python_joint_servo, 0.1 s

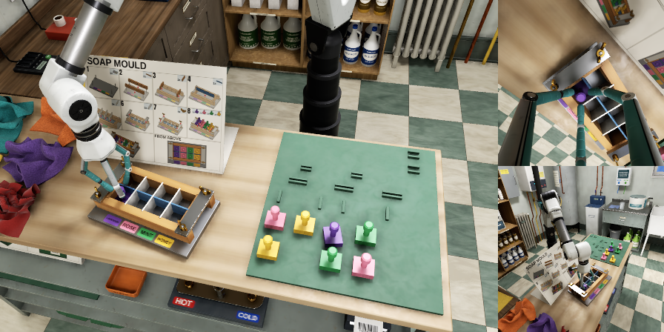R joints 30 125 -111 72 -14 49 43, -24 -832 84, 2 1 -100, 71 70 2, 32, tips 0 -22 199, 20 11 199, -19 11 199. Torso joints 397. Base. Camera 708 -1007 914, -49 42 -76, 70 71 -6
arm.servo_j([0.528, 2.173, -1.934, 1.262, -0.242, 0.861, 0.750])
arm.gripper.move(0.032)
arm.move_thumb(0.000, -0.022, 0.199)
arm.move_index(0.020, 0.011, 0.199)
arm.move_middle(-0.019, 0.011, 0.199)
torso.move(0.397)
base.move(0.000, 0.000, 0.000)

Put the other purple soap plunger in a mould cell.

arm.servo_j([0.479, 2.219, -1.864, 1.309, -0.265, 0.878, 0.771])
arm.move_middle(-0.019, 0.010, 0.199)
